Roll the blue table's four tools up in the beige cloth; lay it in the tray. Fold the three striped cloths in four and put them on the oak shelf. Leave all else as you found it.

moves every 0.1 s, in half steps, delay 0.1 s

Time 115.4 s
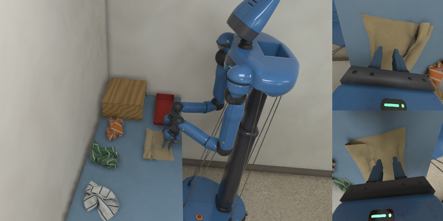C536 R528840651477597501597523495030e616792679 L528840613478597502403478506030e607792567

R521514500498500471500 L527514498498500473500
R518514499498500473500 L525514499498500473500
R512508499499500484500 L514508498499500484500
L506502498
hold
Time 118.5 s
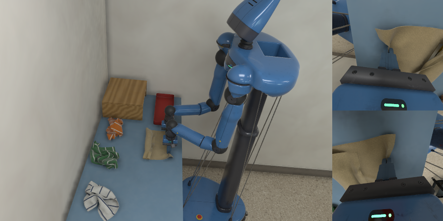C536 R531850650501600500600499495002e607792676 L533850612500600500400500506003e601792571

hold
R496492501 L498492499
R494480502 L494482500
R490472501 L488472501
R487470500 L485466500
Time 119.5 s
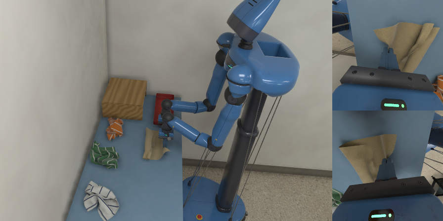C536 R523836651500600500600499495002e598791673 L523834613500600501400500506003e592791576

R455462503501500498500 L449456503499500496500
R453470503501500496500 L444464502498500494500
R451478502500500494500 L442476502498500494500
R451488502500500494500 L443488504500498494500
R453498503500500492500 L442496502500498494500
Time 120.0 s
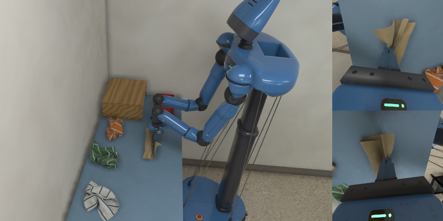C536 R511828652504600500600496495002e586788671 L509826614505600500400505506003e578787581

R453502503500500492500 L444500502500500492500
R457504502498500494500 L449502503500500492500
R475502501499502496500 L470502503
R492500500
L502498499
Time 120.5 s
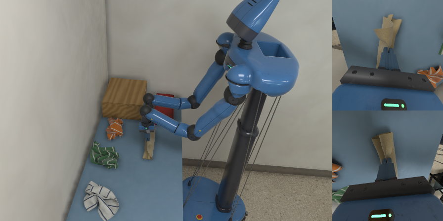C536 R500829652511599499599489494002e572783669 L497826614511599500401511505003e564781585

hold
hold
hold
hold
hold
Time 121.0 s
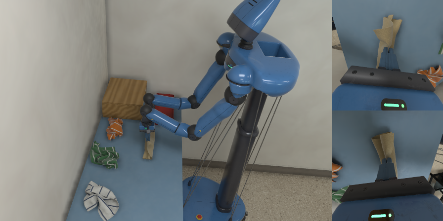C536 R501829652510599499599490494002e572783669 L497826614510599500401510505003e564781585

R486508502501500496500 L484510501499500496500
R471514502500500492500 L465522502500500492500
R469518501499500490500 L461524503499500490500
R471518502500498492500 L467524501500500492500
R478518502500498494500 L475524501500500494500
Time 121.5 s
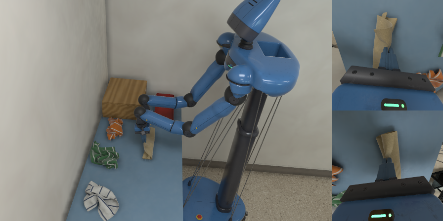C536 R495833652517599499598483495002e565779668 L490830615517599499402517505003e557776587

R484516501499500496500 L482522501501500496500
R487516500499502496500 L485520500499500496500
R490516501501500496500 L487522500499500496500
R492516500501500496500 L490524501
R494516500 L492522500501500498500
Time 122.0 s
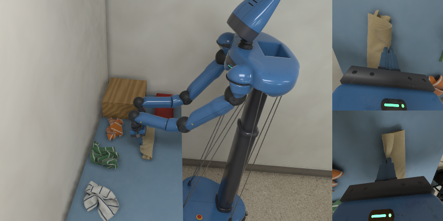C536 R491837653522598499598478495002e557774667 L486837615521598499402521505003e548770589

R498510501499500498500 L496512501
L500502500499500498500
hold
hold
hold
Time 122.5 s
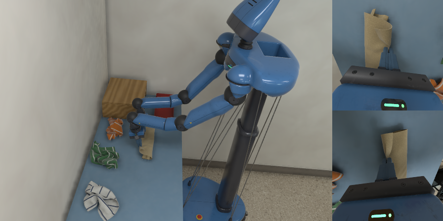C536 R490839653523597498597477495002e555773667 L485839615523597499403523505003e546768590

hold
R498504501 L500506500
R494508500 L498510501
R494510500 L498512501
R494510502 L498512501
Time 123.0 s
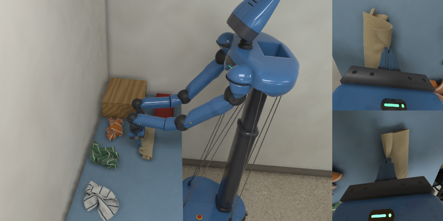C536 R489841653523597499597477495002e554772667 L484841615523597499403523505003e545767590

R494510502 L498512501
R496508499 L498512501
R498504499
hold
hold
